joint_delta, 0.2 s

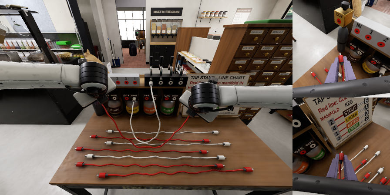R joints 104 43 -103 121 -122 93 -52, 520 -235 190, 57 -31 -76, -69 -68 -24, 16. L joints 113 37 -105 115 -114 97 -56, 537 232 246, 57 39 -72, 70 -69 17, 16. Torso joints 347. Base. Head 0 35. Camera 158 0 533, 82 0 -57, 0 -100 0

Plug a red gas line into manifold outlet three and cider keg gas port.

R514513512557478477478484 L530530533540507467441484 B500500500
